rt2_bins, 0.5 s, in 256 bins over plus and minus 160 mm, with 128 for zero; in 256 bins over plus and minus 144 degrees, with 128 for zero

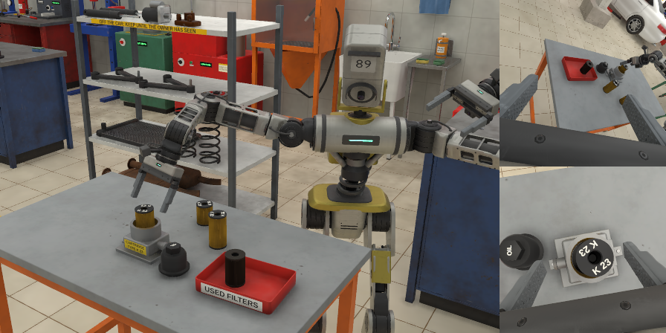R 411 -618 163, 33 -35 -88, -47 -87 17, 100. L 407 172 428, 43 -81 -41, -75 -57 34, 110. Base. Camera 1784 -239 815, -93 -6 -36, -7 100 1

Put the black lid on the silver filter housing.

0 164 162 114 133 144 165 23 128 128 128 128 128 128 0 128 128 128
